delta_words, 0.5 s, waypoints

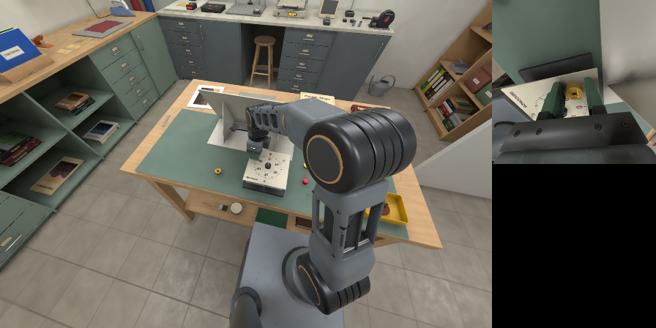R 41 529 416, 0 100 0, 31 0 95, 35. Camera 630, 0 83 56, 100 0 0

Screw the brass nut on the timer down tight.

R right 1 away 1 ccw 23 close 14
